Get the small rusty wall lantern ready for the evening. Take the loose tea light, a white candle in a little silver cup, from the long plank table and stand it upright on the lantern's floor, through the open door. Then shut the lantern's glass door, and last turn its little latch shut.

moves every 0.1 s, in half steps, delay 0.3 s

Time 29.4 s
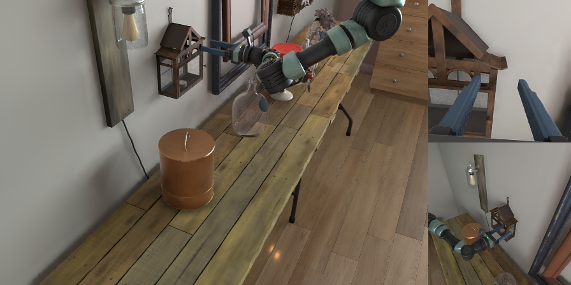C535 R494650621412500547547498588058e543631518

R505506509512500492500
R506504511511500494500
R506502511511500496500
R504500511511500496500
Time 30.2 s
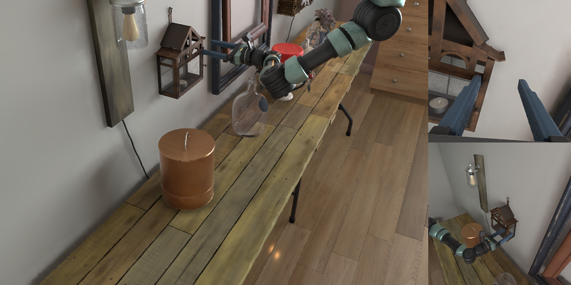C535 R495652624411500546545479587058e546636521

R504500506
hold
hold
hold
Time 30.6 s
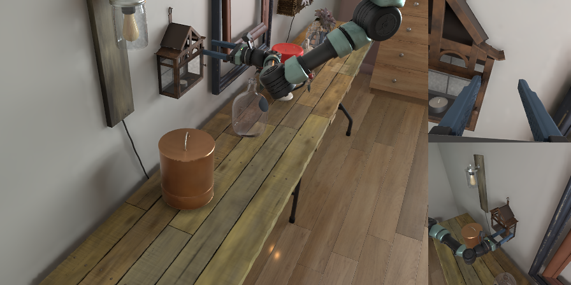C535 R496652624411500546545479587058e546636521

R507502488500502500522
R517500475
R536496463
R554496460
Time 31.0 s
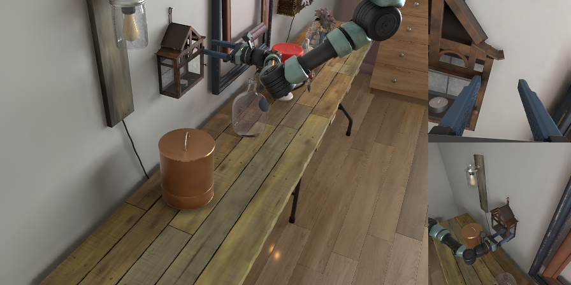C535 R496652624412500547546479587059e546636522

R561496459
R558496462
R543496471500498500500
R528498480
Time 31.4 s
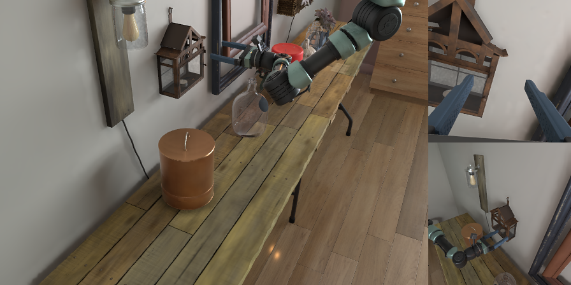C535 R505652616412500547546479586080e548637514

R513500490
hold
hold
hold
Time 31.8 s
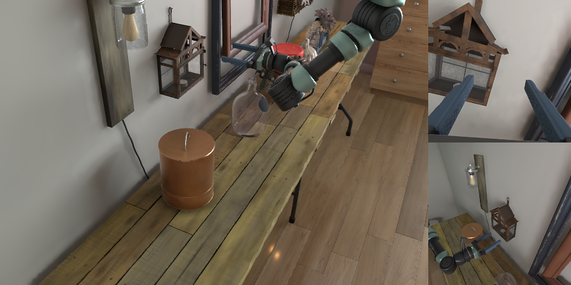C535 R514651610412500547546479586080e550639509

hold
hold
hold
hold
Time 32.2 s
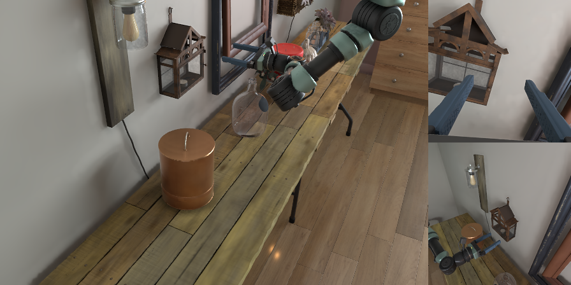C535 R514651610412500547546479587080e550639509

hold
hold
hold
hold
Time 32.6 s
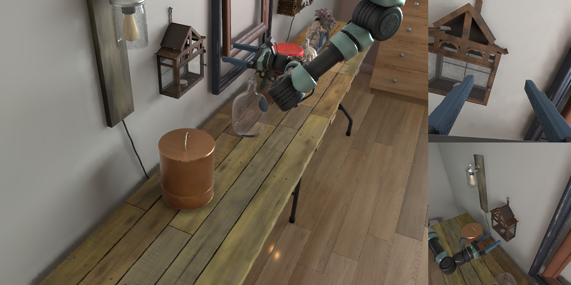C535 R514651611412500547546479587080e550639509

done
